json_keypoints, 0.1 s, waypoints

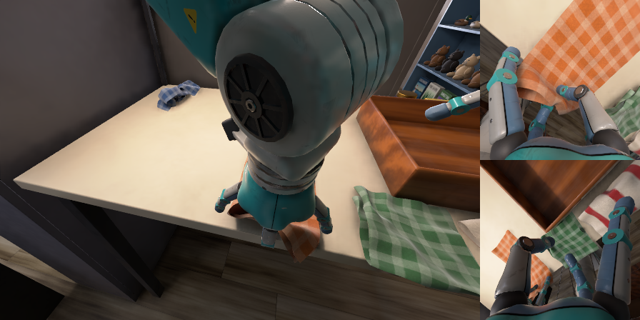R 401 -237 172, 28 0 -96, -96 2 -28, 26, tips 0 -20 123, 90 0 114, 0 20 123, -96 0 109. L 319 17 43, 23 1 -97, 97 2 23, 0, tips 0 2 121, 75 0 122, 0 -11 120, -76 0 122. Base. Head 14 40. Camera 159 21 280, 74 19 -65, 25 -97 0
{"right": {"points": [368.0, -237.4, 287.1, 423.3, -237.5, 178.1, 378.9, -236.8, 165.4], "thumb": [0.0, -19.7, 122.9], "index": [89.9, 0.0, 113.9], "middle": [0.0, 20.0, 123.0], "ring": [-95.9, 0.0, 108.9]}, "left": {"points": [291.1, 16.2, 159.5, 329.0, 17.1, 45.2, 309.5, 16.6, 40.5], "thumb": [0.0, 1.9, 121.0], "index": [74.8, 0.0, 121.9], "middle": [0.0, -10.7, 119.8], "ring": [-75.6, 0.0, 121.8]}, "base": [0.0, 0.0, 0.000], "head": [0.248, 0.701]}

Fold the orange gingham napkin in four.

{"right": {"points": [367.6, -236.7, 286.1, 423.3, -237.1, 177.4, 379.0, -236.0, 164.5], "thumb": [0.0, -19.5, 122.9], "index": [93.3, 0.0, 110.7], "middle": [0.0, 20.1, 123.0], "ring": [-94.6, 0.0, 109.9]}, "left": {"points": [299.0, 15.9, 178.3, 337.9, 17.2, 64.4, 318.5, 16.8, 59.5], "thumb": [0.0, -6.9, 114.9], "index": [74.9, 0.0, 121.8], "middle": [0.0, 1.0, 113.3], "ring": [-76.5, 0.0, 121.3]}, "base": [0.2, 0.0, 0.000], "head": [0.246, 0.685]}
